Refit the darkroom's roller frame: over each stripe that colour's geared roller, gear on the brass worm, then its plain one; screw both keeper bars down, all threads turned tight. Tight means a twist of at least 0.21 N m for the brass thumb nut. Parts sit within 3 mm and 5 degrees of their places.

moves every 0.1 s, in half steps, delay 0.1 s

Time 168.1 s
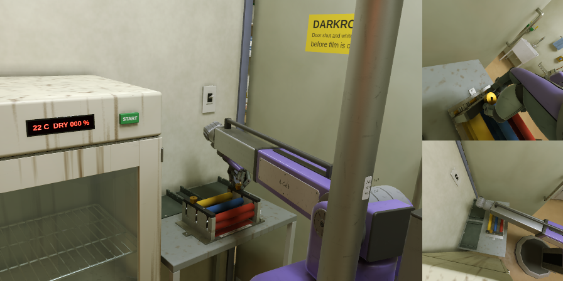C515 R531639583500600499591500459022t516527622i524564623m506565623r492528564l483531557e513588567

R500500497501422502500t499500500i500502500m500502500r500500499l500500501
R499500498501400502500m500502500l500500501
R502498499500388500500t499497500i500504500m500504500
R500498500503386500500t500498500
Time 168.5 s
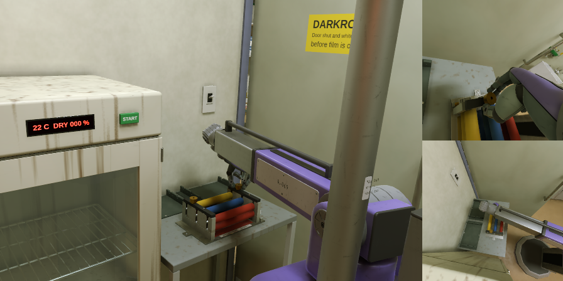C515 R531639583499600499600501504025t516526622i524566623m506566623r492528564l482530557e514587555

R500498500503386500500m500503500r500500503l501500504
R500498497501384502500i500502500m500502500l500501505
R500496497501384502500r499501509l500501509
R499496498502384503500t499500500r499501506l500501508
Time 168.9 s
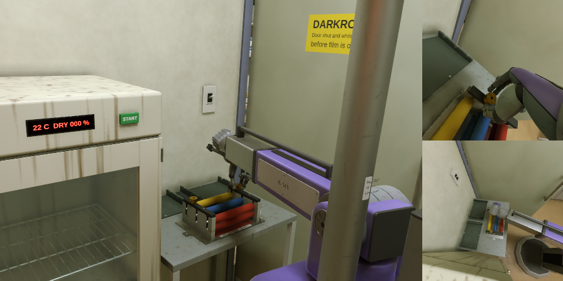C515 R531639583500600498561502579031t516524622i524570623m506571623r492528567l482531560e528587535

R500496497502384503500i500501500l500501504
R500498497502386503500r500501503l500501502
R502498499502386503500r500501503l500501502
R502496499503384505500r500501503
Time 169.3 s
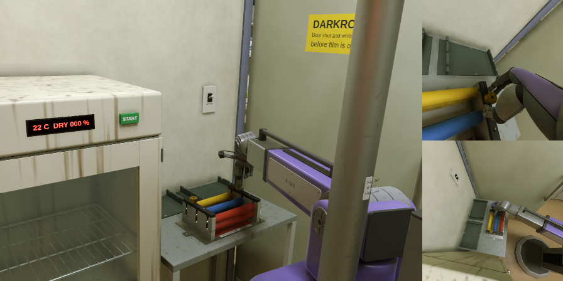C515 R531639582501600498488502599032t515524622i524571623m506571623r492530574l482532566e545587532

R502496499503386505500r500501503l500501504
R502496499502386503500
R502496499500386503500
R503496500500384503500
